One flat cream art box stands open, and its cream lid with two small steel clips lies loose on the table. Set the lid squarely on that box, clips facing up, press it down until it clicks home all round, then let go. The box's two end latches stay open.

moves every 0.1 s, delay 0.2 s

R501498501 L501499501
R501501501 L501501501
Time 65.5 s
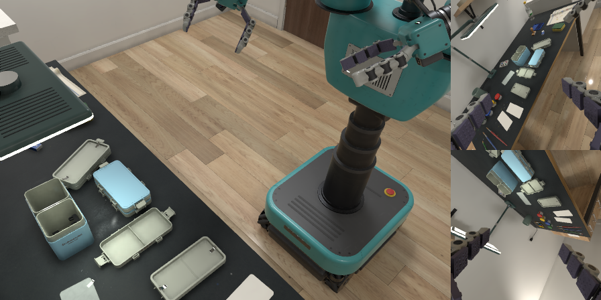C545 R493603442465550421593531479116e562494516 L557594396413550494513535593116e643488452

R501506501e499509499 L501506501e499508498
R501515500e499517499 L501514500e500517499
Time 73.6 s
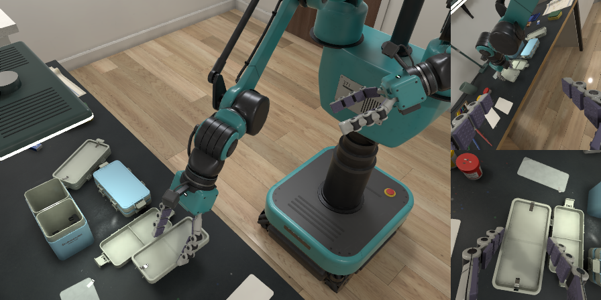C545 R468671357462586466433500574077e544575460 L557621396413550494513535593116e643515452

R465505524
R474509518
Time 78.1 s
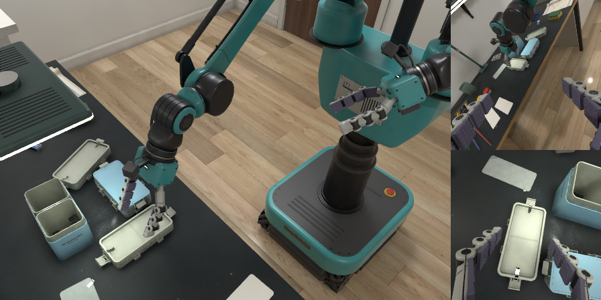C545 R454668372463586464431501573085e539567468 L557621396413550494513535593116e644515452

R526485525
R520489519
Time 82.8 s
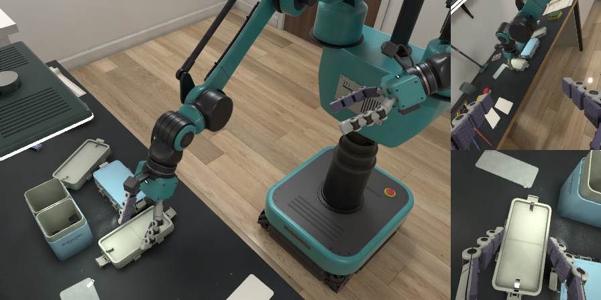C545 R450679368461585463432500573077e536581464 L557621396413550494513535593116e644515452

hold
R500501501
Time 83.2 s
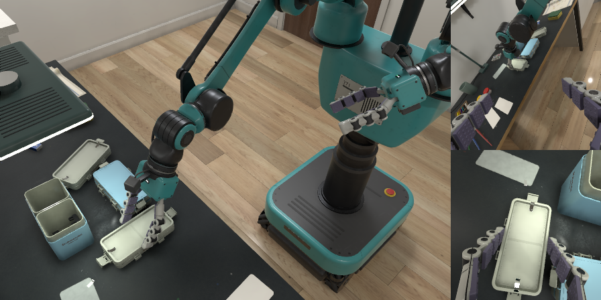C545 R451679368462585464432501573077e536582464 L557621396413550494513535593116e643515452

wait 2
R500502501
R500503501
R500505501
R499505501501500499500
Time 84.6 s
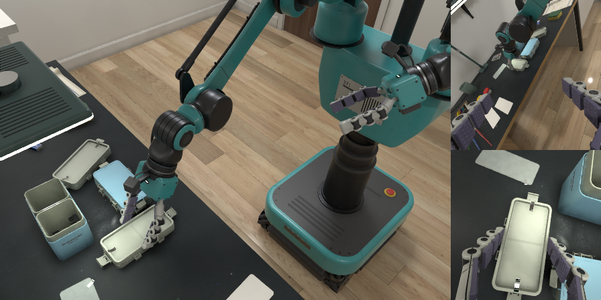C545 R451680368463586465432501573077e536582464 L557621396413550494513535593116e643515452

R500498502500500500508
hold
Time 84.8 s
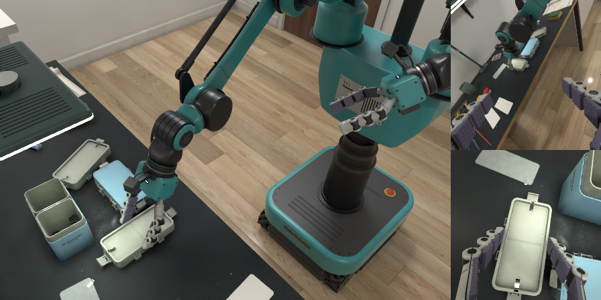C545 R451680368463586465432501573077e536582464 L557622396414550494513535593116e643515452

hold
R501496501
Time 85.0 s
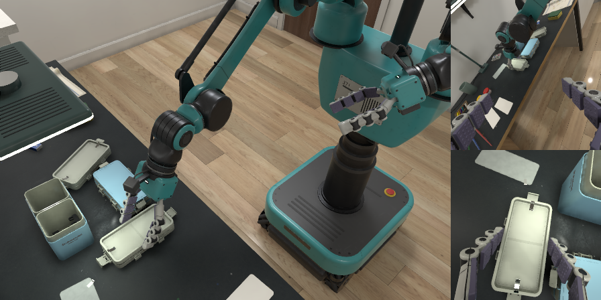C545 R451680368463586465432501573086e536582464 L557622396414550494513535593116e644515452

R501491500
R501483501
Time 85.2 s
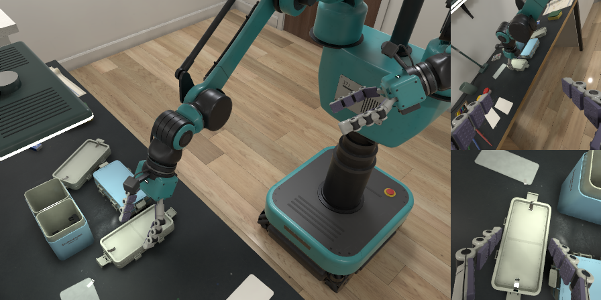C545 R451680368463586465432501573085e536582464 L557621396413550494513535593116e644515452

R504474503
R508467508
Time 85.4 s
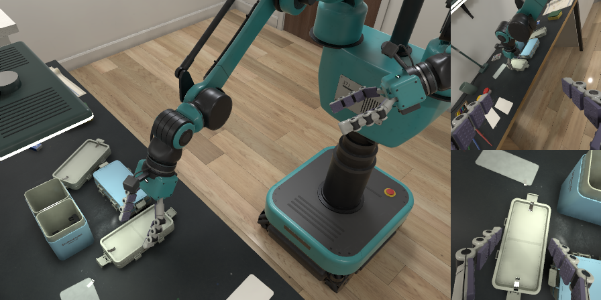C545 R451678368463586465432501573085e536580464 L557621396414550494513535593116e644515452

R517465517
R526468525
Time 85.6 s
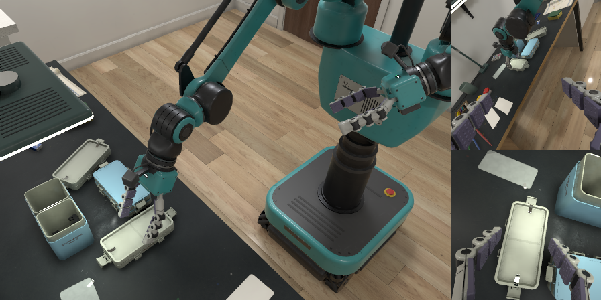C545 R452673369463586465432501573085e537575465 L557621396413550494513535593116e644515452

R531474530
R531480529
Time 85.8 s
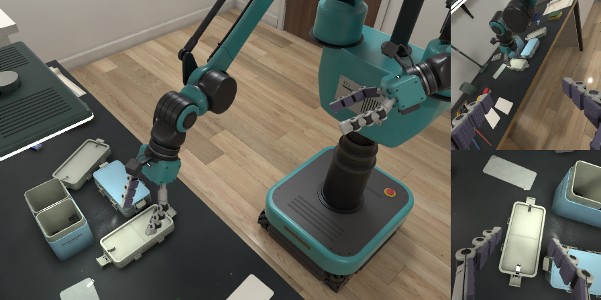C545 R456667373463586465432501573085e540567468 L557621396413550494513535593116e643515452

R526485525
R520489519
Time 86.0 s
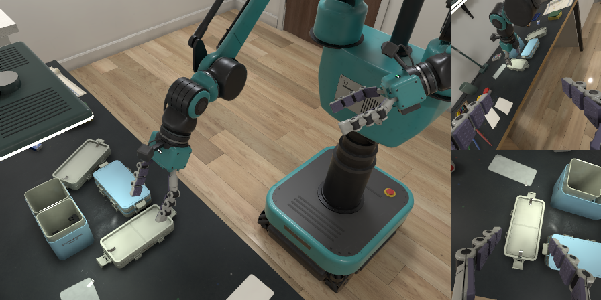C545 R461663378463586464432501573085e543558471 L557621396413550494513535593116e643515452

R511493512
R505496506
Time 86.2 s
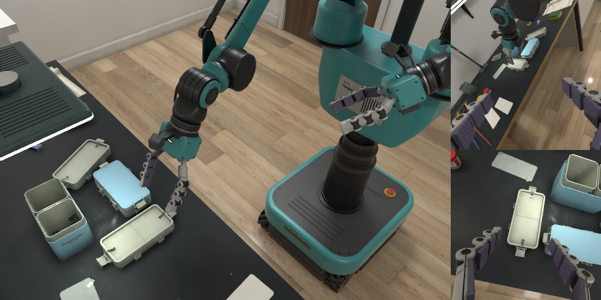C545 R465661381463586464432501573085e545554473 L557621396413550494513535593116e643515452

hold
hold
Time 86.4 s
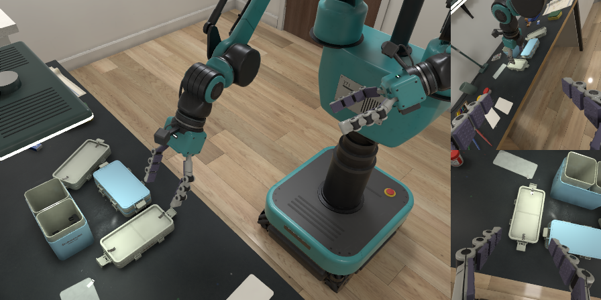C545 R466661383463586465432501573085e546552473 L557621396413550494513535593116e643515452

R495501497
R490504491
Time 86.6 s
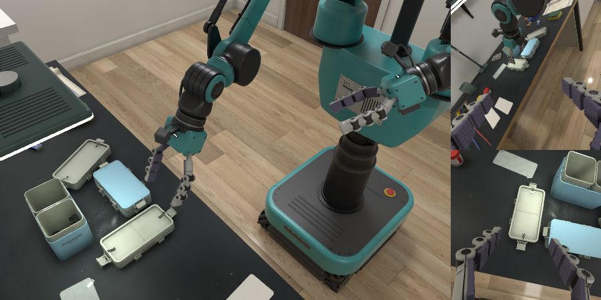C545 R466661383463586465432501573085e546552473 L557621396414550494513535593116e643515452

R482507484
R477510479
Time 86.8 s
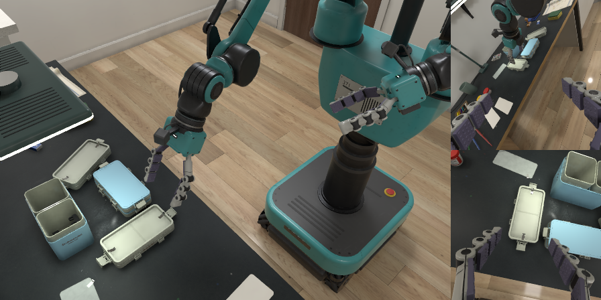C545 R465661381463586465432500573085e545554473 L557621396413550494513535593116e643515452

R472514475
R470518472
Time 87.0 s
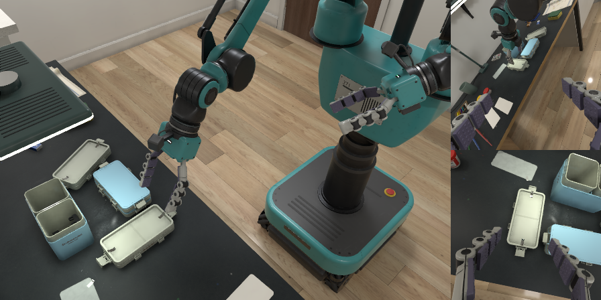C545 R461663378463586465432500573085e543559471 L557621396414550494513535593116e643515452

R474524476
R481528483
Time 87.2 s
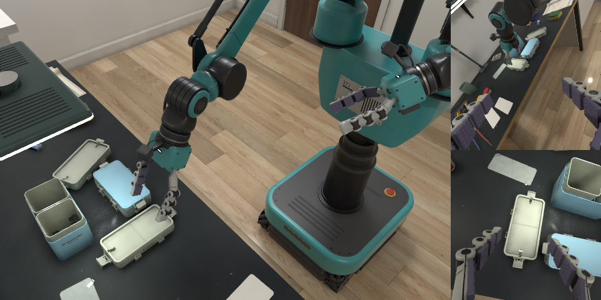C545 R456666373463586465432500573085e540566468 L557621396414550494513535593116e644515452

R490527491
R497523496
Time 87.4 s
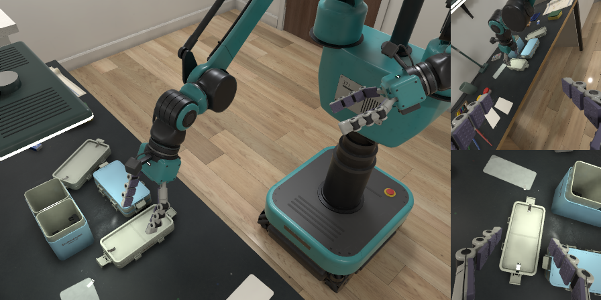C545 R452672369463586465432500573085e537575465 L557622396414550494513535593116e644515452

R500516499
R501510500
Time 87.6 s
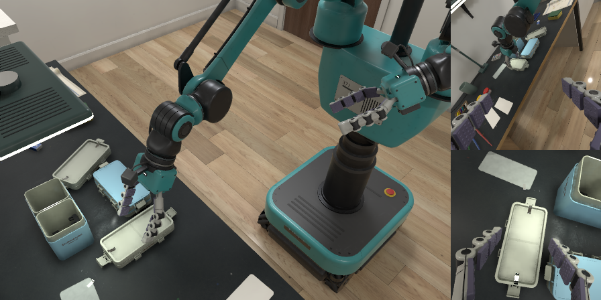C545 R451676368463586465432500573085e536579464 L557621396414550494513535593116e644515452

R501505501
hold
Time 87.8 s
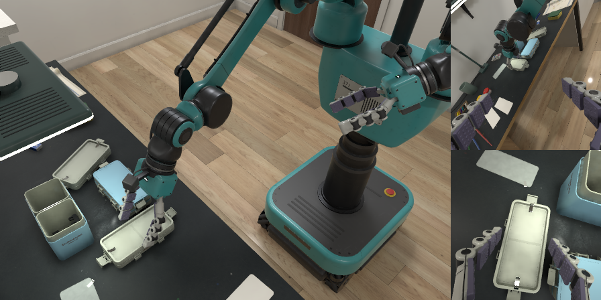C545 R451679368463586465432500573085e536581464 L557621396414550494513535593116e644515452

hold
R500498501
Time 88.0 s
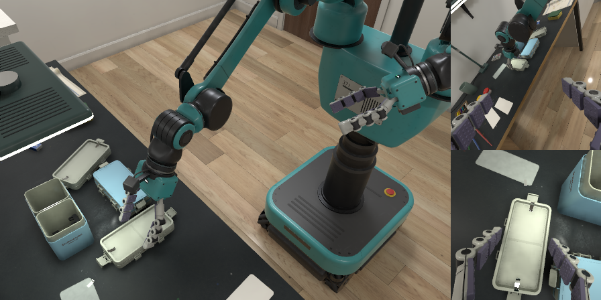C545 R451679368463586465432501573085e536582464 L557621396414550494513535593116e644515452

R500498501500500500481
hold
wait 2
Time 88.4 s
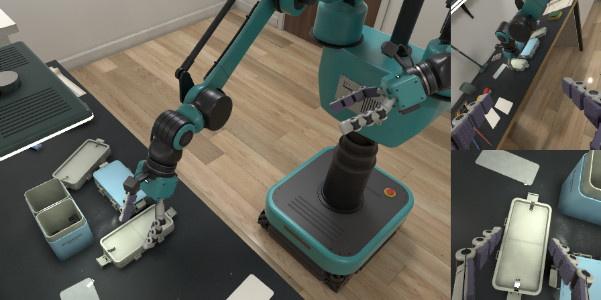C545 R451679368463586465432500573085e536582464 L557621396413550494513535593116e644515452

hold
hold
